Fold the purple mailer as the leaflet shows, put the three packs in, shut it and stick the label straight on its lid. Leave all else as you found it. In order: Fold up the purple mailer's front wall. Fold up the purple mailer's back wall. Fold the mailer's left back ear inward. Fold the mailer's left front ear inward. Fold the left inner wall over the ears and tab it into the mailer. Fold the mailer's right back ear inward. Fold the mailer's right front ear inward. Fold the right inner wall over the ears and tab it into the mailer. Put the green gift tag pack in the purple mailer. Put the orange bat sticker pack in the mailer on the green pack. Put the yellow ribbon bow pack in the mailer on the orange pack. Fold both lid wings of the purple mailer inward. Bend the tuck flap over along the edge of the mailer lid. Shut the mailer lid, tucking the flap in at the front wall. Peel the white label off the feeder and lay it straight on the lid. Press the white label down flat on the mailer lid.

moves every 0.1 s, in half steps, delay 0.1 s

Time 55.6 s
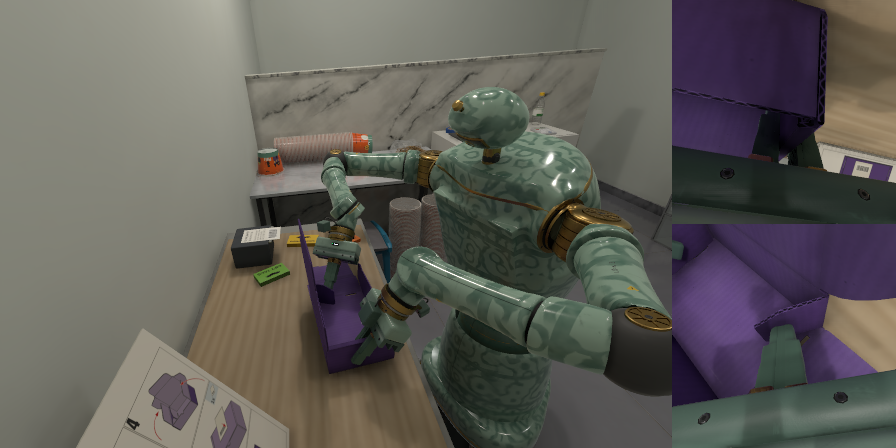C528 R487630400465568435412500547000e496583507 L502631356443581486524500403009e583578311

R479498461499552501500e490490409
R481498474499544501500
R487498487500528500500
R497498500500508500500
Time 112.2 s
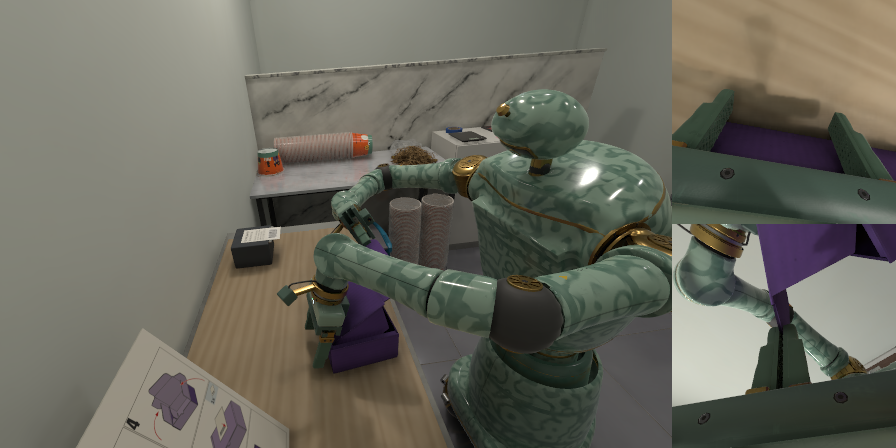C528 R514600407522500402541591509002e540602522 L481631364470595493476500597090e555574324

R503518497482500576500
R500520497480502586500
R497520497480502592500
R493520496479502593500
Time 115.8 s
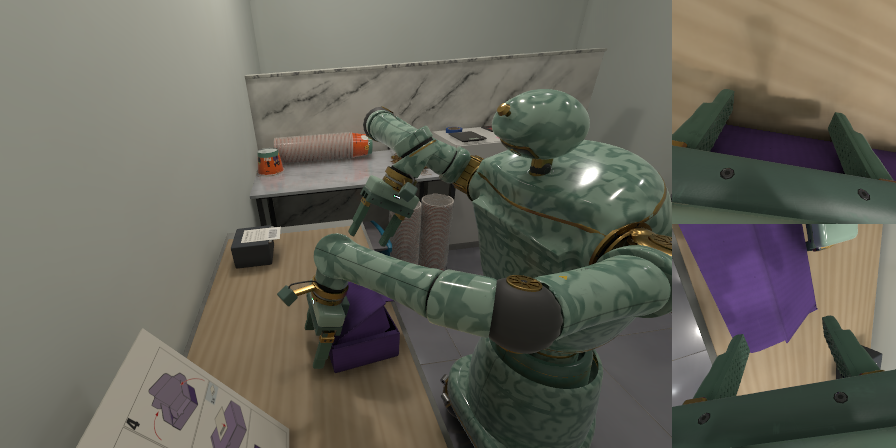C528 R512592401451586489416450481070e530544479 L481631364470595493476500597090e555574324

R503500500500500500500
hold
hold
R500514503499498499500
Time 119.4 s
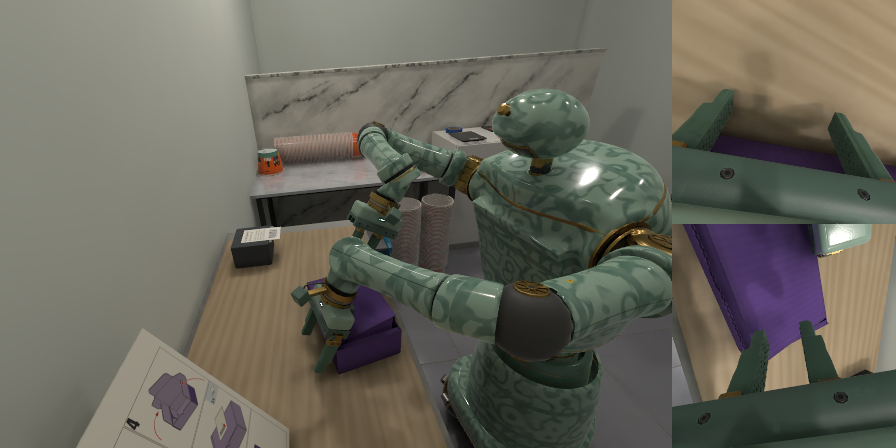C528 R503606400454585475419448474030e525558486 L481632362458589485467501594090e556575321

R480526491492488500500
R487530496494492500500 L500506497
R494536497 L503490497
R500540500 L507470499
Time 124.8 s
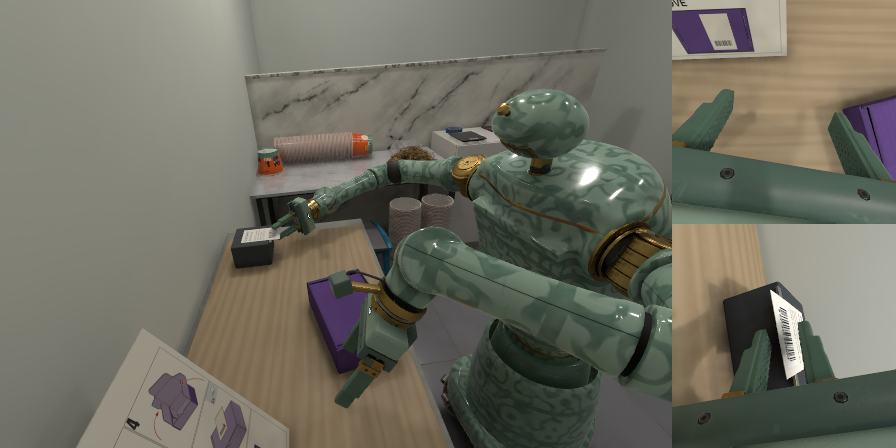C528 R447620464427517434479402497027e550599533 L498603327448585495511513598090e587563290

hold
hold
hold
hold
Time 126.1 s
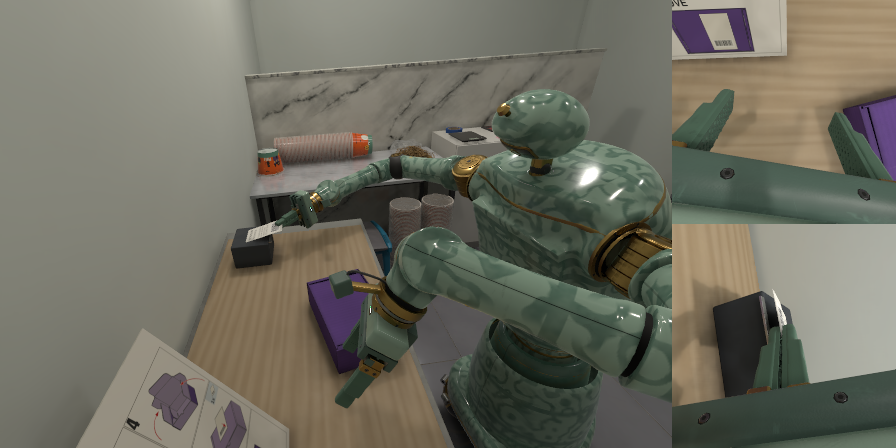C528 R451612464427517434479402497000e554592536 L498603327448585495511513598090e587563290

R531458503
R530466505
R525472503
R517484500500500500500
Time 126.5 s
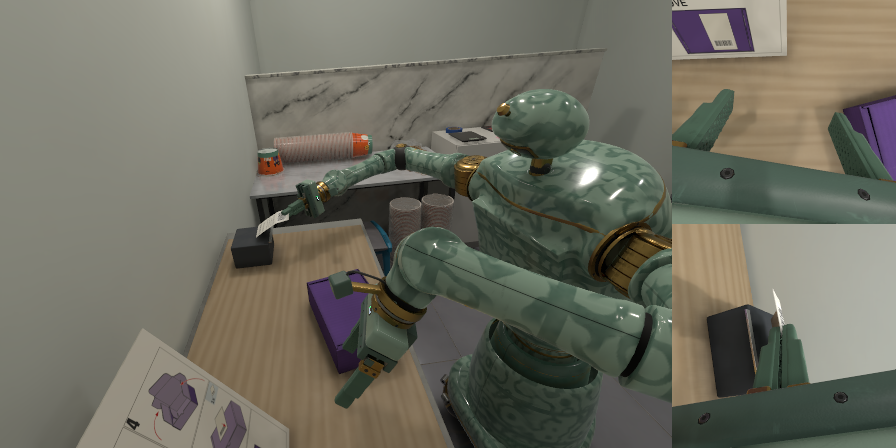C528 R456604465427517434479402498000e558586539 L498603326448585495511513598090e587563290

R508492500
R503498500
hold
R501498499
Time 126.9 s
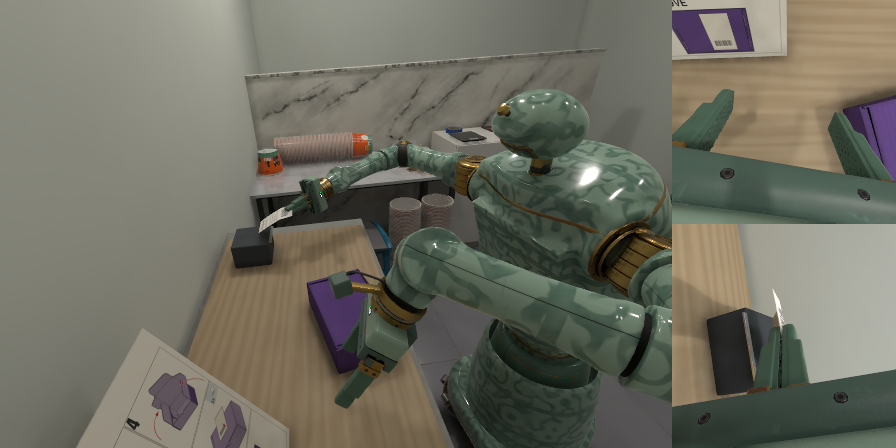C528 R458603465427517434479402498000e559586540 L498603326448585495511513598090e587563290

R506478489500498500500
R510456479
R510460482500498500500
R504480493
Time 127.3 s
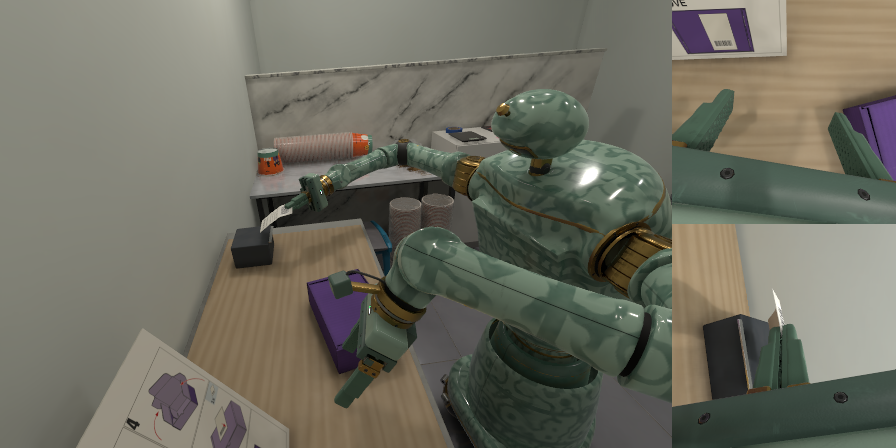C528 R459597462428517433479402497000e559582539 L498603326448585495511513598090e587563290

hold
hold
R503498500
B496505500
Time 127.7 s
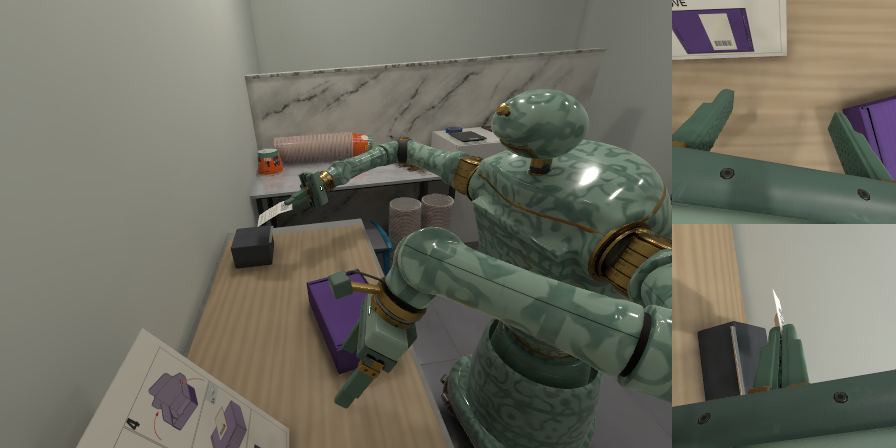C528 R459596462428517433479402497000e559582539 L498603326448585495511513598090e587563290

B488515499
B480526499
B475532498
B475533499
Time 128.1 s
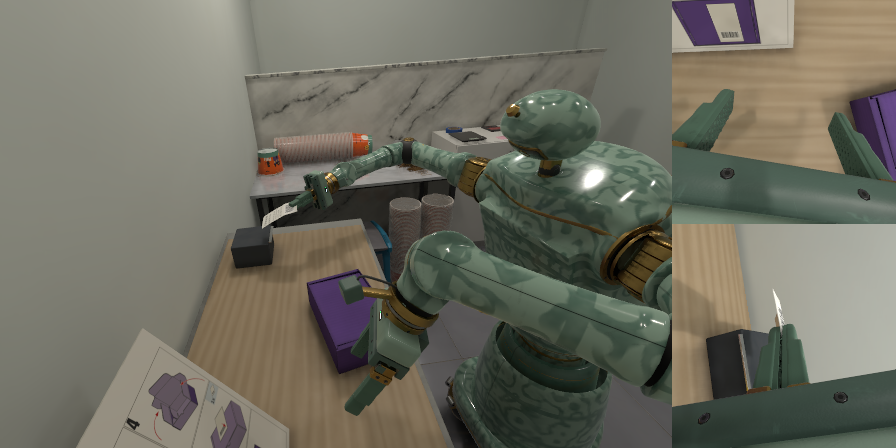C528 R467596456428517433479402498000e568582533 L505603321448585495511513598090e596563283

B478528499
B486518499
hold
hold
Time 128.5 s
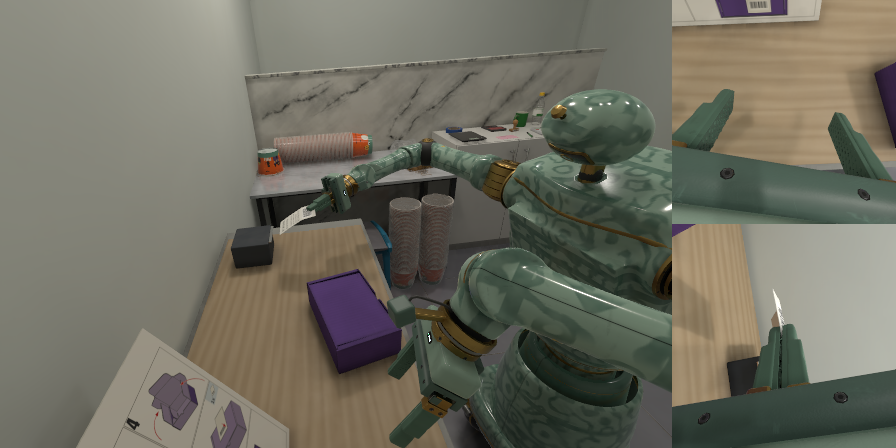C528 R478595449428517433479402497000e577582526 L516603313448585495512513598090e604563276

hold
hold
hold
hold
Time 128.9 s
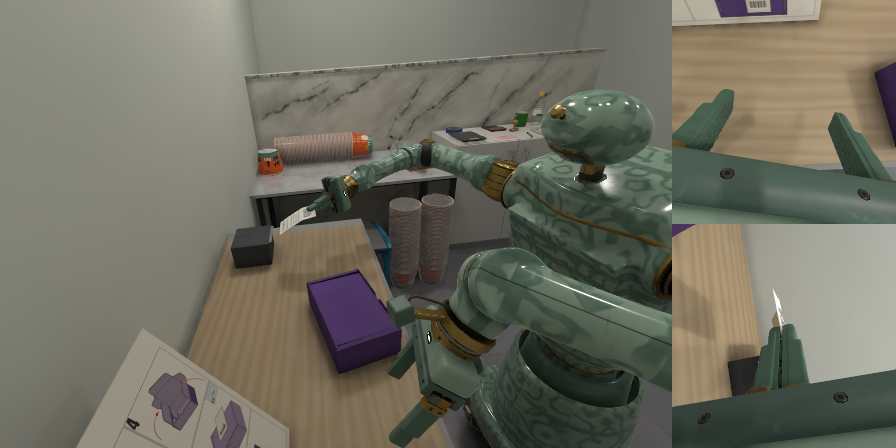C528 R477596449428517433479402498000e577582526 L515603314448585495512513598090e604563276

hold
hold
R522480473500496500500 L494498525490530501487
R538464447500492500500 L482498551479558504474
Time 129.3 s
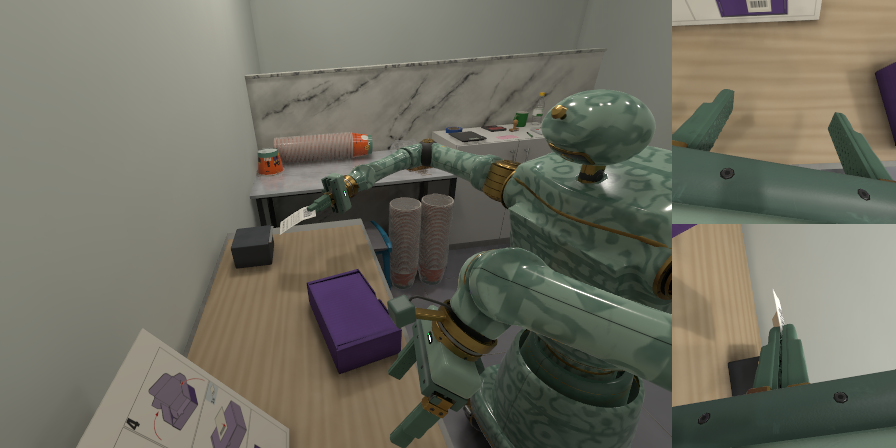C528 R477596449428517433479402498000e577581526 L515603314448585495514514598090e603563277

R541468433500492500500 L481498558476566504500
R537484431500492500500 L484496555477562502487
R532496424500492500500 L482496556477564502500
R531506417500492500500 L482498562476568504488
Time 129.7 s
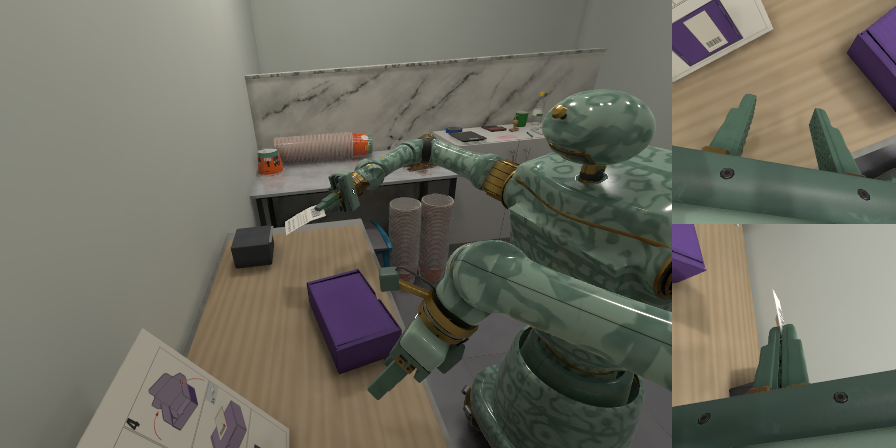C528 R485590435432517428479402496000e573579524 L511603326447584506556530577051e597562281

R531512411499492501500 L480498566473570504500
R534514411499492501500 L479498568473570504487
R540514414500490500500 L480496569474572502500
R544512416500490500500 L480498569476572504487
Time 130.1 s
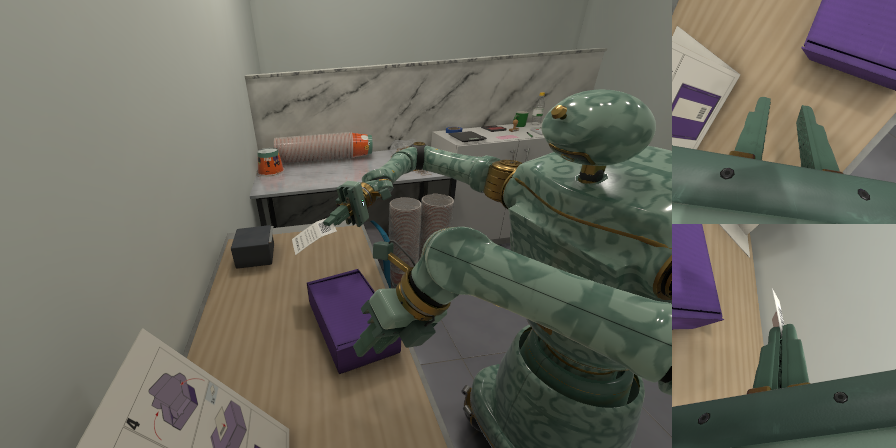C528 R492593416437517424480402495000e564584518 L506603340451586516584543533026e589561289

R548514417499490501500e461544463 L480498569474572505500
R551516420499492501500e463560458 L480498569473572504487
R546524430500492500500e470566457 L480498569473572504500
R541532438501492501500e477566459 L480498569474572505500
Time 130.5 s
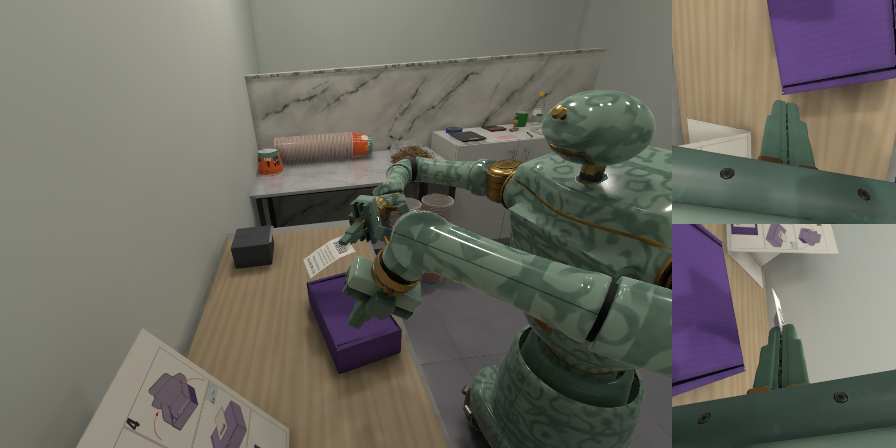C528 R502597398442517420480402494000e556595509 L502603355460589523586545478000e580560301

R528530459 L486498552482554504500
L494498525490526501500
R504500496
R503498500
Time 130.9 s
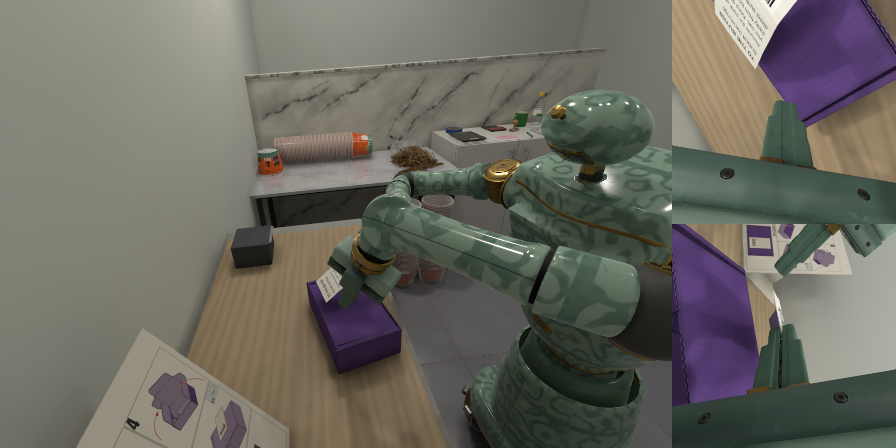C528 R506602392444517419481402493000e554602506 L499602364466591524574542447000e577559308

hold
hold
R500512494e503540489 L493502521
R499526490500502500500e509576478 L482504542
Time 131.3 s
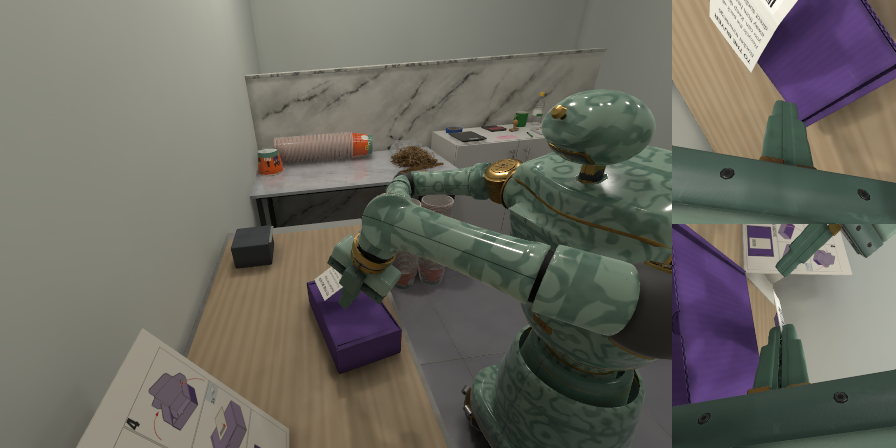C528 R506602392444517419481402493000e555604505 L499602364466591524574542447000e576559310

R497538494e517580478 L474508553
R500534500e520562486 L474508553
R507530502499502501500e523552492 L478508552
R508528503e524546493 L478510549
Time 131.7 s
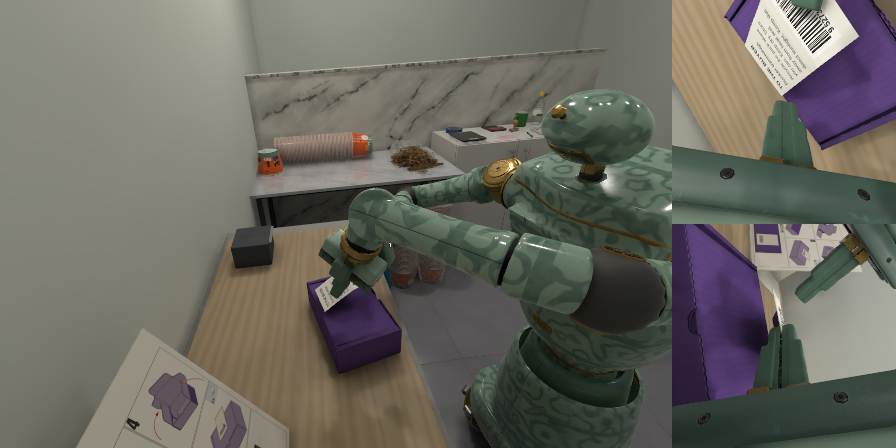C528 R506609390443517419480402493000e559619501 L494604375466591524574542447000e571561322

R511526503e524542493 L479514542
R511524503e523538495 L485522537501502501500
R508522503e520534495 L490532527
R506520503e518528496 L491538517
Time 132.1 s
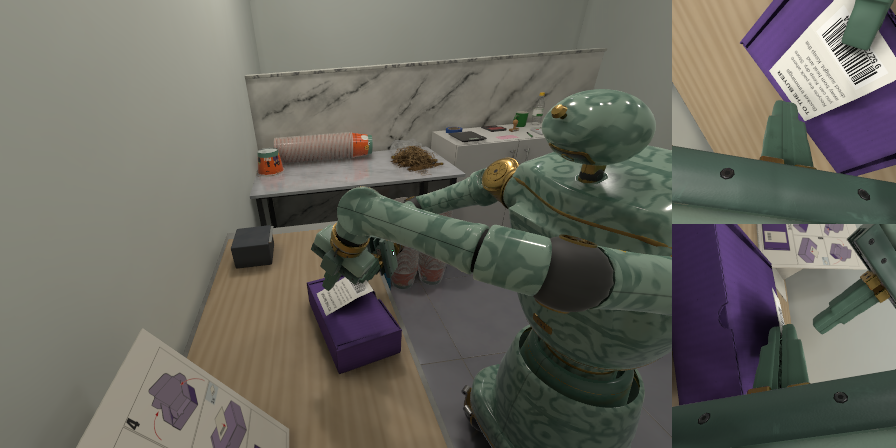C528 R508615391443517420481402493000e563627500 L490609384466591525574542447000e568565330

R506516500e516520496 L496542510
R504512499e510514496 L500540503
R503508500e506508497 L503532500
R501502501500500500516e503504500 L501524499
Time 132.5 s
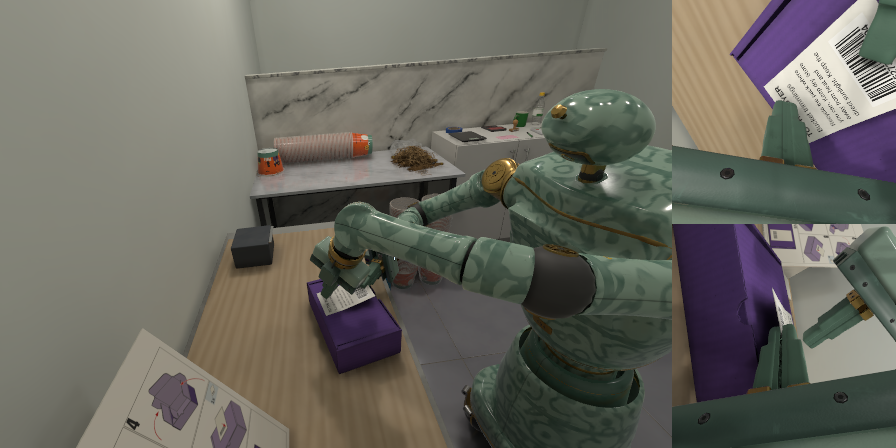C528 R509619391443517420481402493000e566630500 L489617385466591525573542447000e567569330

R501494501e500502497 L500518500
R503498500e500504497 L501516499
R503498500e500504497 L500516500
Re501502499
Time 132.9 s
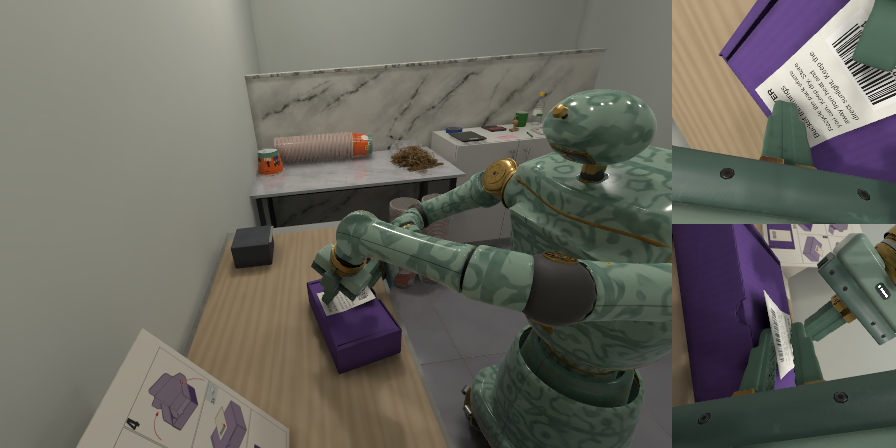C528 R508617391443516420481402493016e566630499 L489619385465590525573543447000e567570330

hold
hold
R506500509 L500512500
R514496520e515504516 L500508500
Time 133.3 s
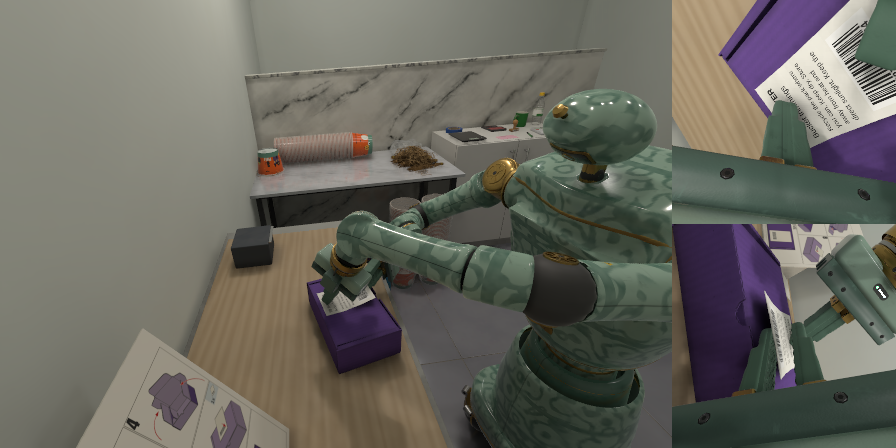C528 R509617391443516420481402493016e566630500 L489619385465590525573543447000e567570330

R522494531e526504524
R523490544503500500514e529486542 L500506500
R510476574516498496500e516426577 L500494500
R495466602528494492532 L506480503
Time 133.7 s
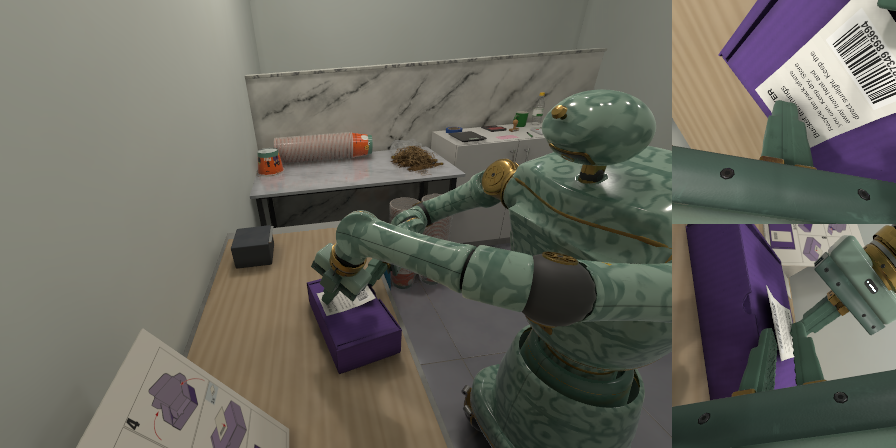C528 R513615399443518420480402492029e571625509 L489619385465590525573543447000e567570330

R488460620536494491500 L531478512
R490458616534494492500 L559482518
R495472572523496495500 L552502514
R497488528 L528522509
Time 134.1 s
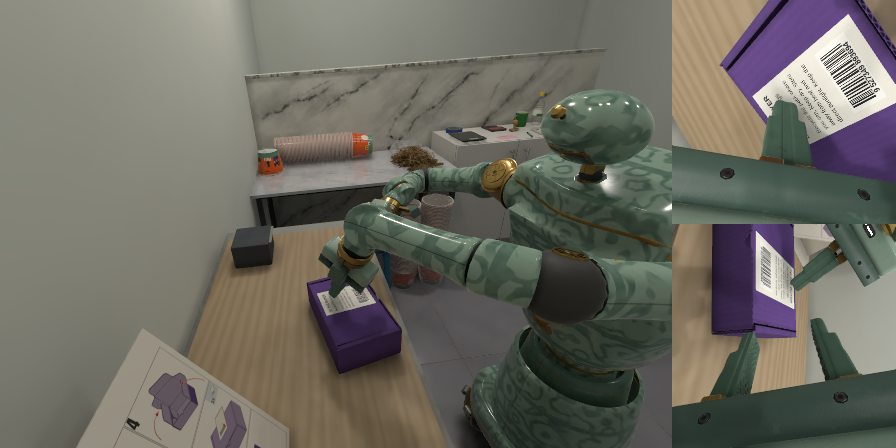C528 R511608423448540425475408469050e577599525 L496616388465590525573543447000e569566325

L508528503
L504518501
L503510500
L503508500
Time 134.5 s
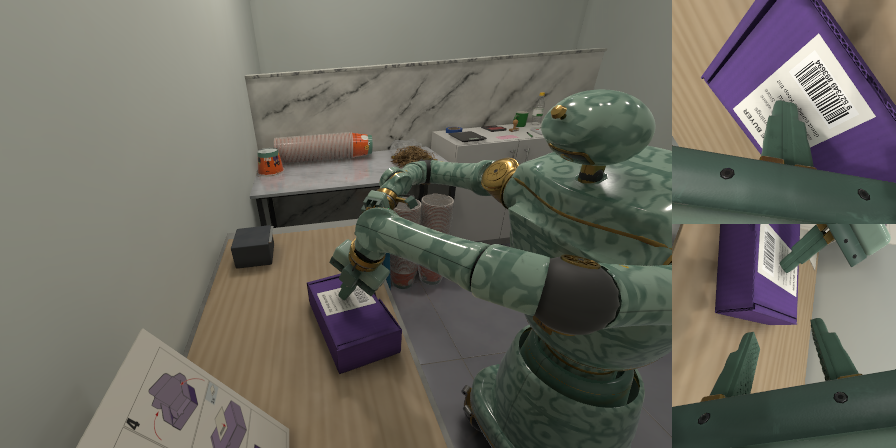C528 R511607424449541425475409467050e577598525 L498619388465590525573543447000e569567324

L501492501
L508478503
L534474512
L558482519
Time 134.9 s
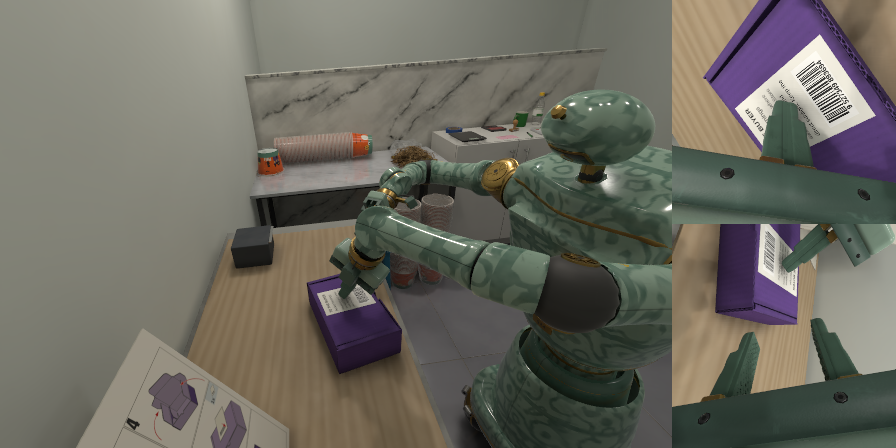C528 R510607424449541425475409467050e577598525 L499617389466590525573543447000e569565323

L549504516
L527522508
L510528502
L503520500
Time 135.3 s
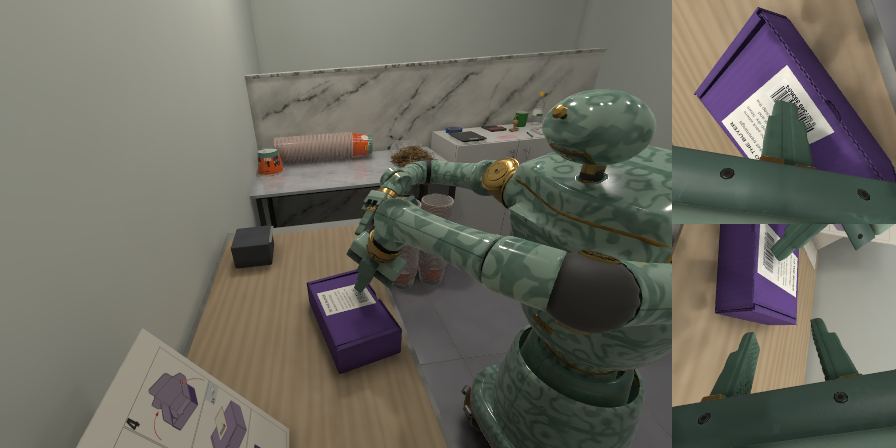C528 R510607424449541425475409467050e577598525 L507619392465590525573543447000e570565320

L503512500
L503506500499500499500
L503492500
L503470500500500497510
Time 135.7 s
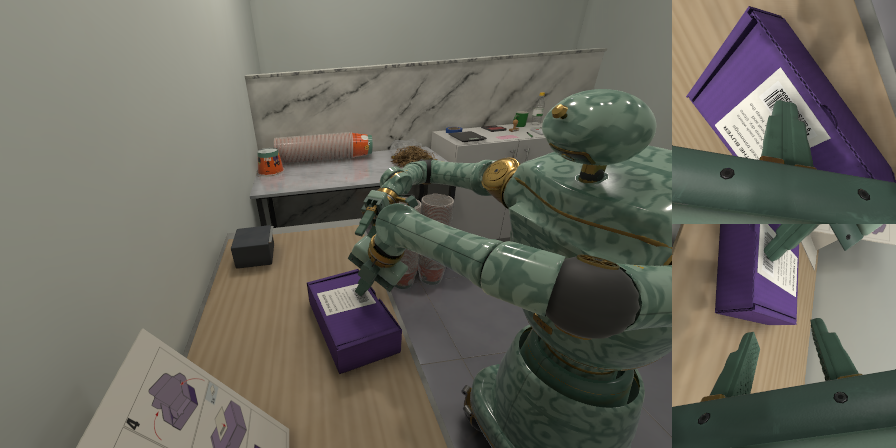C528 R510607424449541425475409467050e577598525 L507620392465590525573543447000e570565320

R501498499 L509440492
L514422480500500500525
L523420469
L529424464500500500525
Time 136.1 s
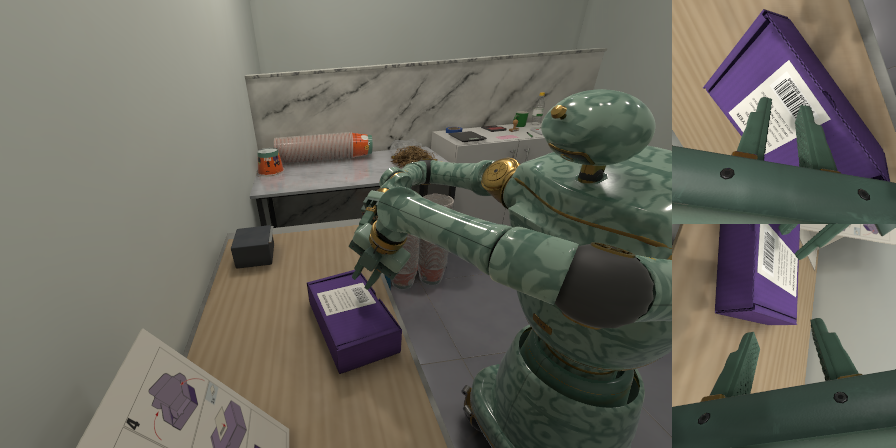C528 R510607424449541425475409467050e577598525 L510607389466591525573542447035e574557317

L532426458
L530432459
L520456475
L509484492
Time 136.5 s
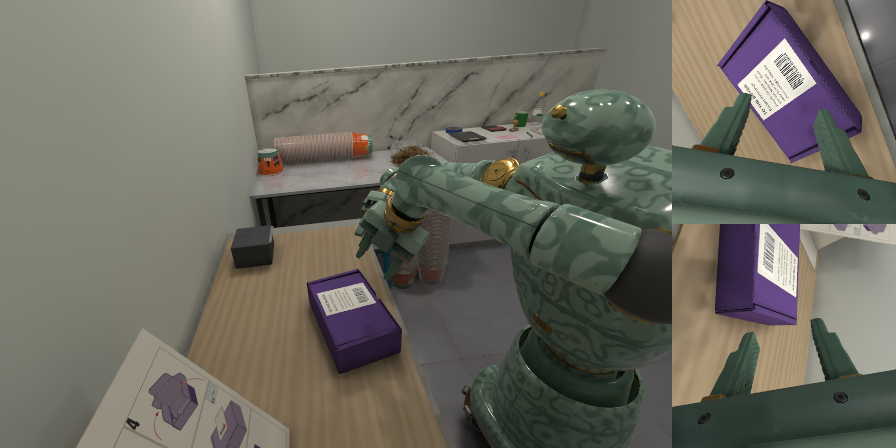C528 R510607424449541425475409467050e577598525 L516592381465590525573543447061e580550310

hold
hold
hold
hold
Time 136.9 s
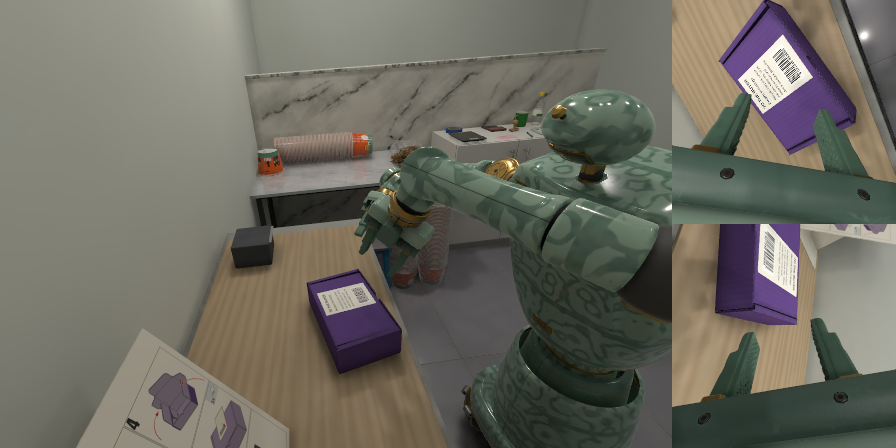C528 R510607424449541425475409467050e577598525 L516592380466591525573542447061e580550310

hold
hold
hold
hold
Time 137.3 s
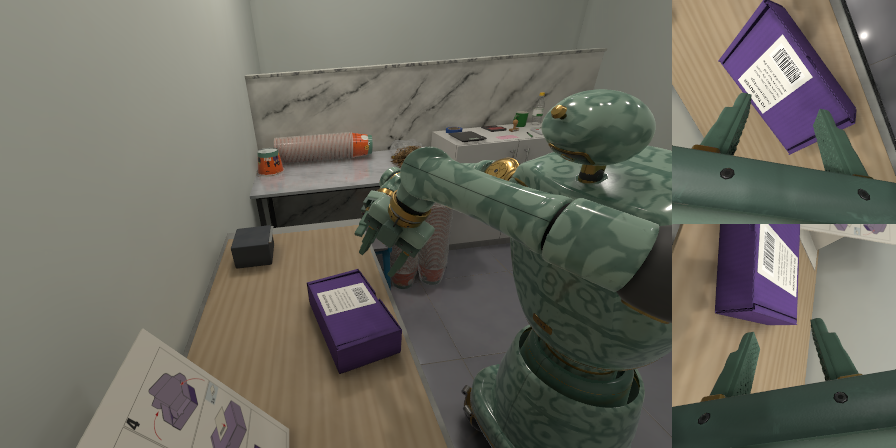C528 R510607424449541425475409467050e577598525 L516592380466591525573542447061e580550310

hold
hold
hold
hold
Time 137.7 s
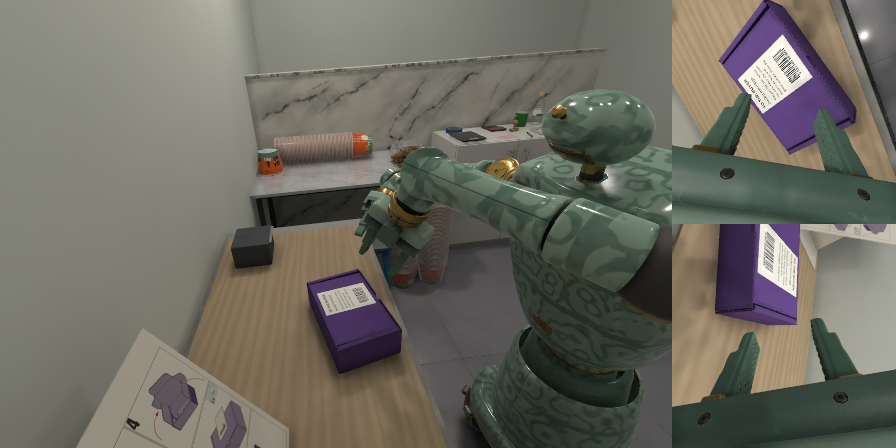C528 R510607424449541425475409467050e577598525 L516592380466591525573542447061e580550310

done
